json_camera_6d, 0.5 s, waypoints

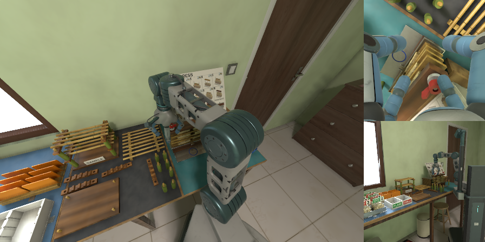R -71 56 606, 0 71 71, -16 -70 70, 73, tips 0 -48 158, 48 0 157, 0 44 157, -47 0 158. Base. Head 25 45. Camera 707, 0 -71 -71
{"arm": {"position": [-0.071, 0.056, 0.606], "rotation": [-0.987, 0.110, -0.113, -0.158, -0.700, 0.697], "gripper": 0.073, "thumb": [0.000, -0.048, 0.158], "index": [0.048, 0.000, 0.157], "middle": [0.000, 0.044, 0.157], "ring": [-0.047, 0.000, 0.158]}, "base": [0.000, 0.000, 0.000], "head": [0.437, 0.784]}

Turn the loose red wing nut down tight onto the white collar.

{"arm": {"position": [-0.029, 0.038, 0.626], "rotation": [-0.987, 0.114, -0.115, -0.162, -0.701, 0.695], "gripper": 0.076, "thumb": [0.000, -0.048, 0.158], "index": [0.048, 0.000, 0.157], "middle": [0.000, 0.047, 0.158], "ring": [-0.047, 0.000, 0.158]}, "base": [0.000, 0.000, -0.001], "head": [0.433, 0.784]}
